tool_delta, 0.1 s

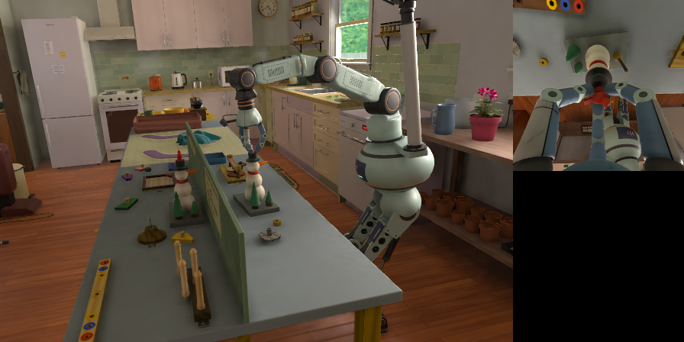R -28 333 1354, 10 99 4, 27 -7 96, 21, tips 0 -18 144, 17 10 145, -16 8 145. Base. Camera 554, -1 30 96, 100 5 0

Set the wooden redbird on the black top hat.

R500500501500500500516t500491502i509505502m495503501 B500500500
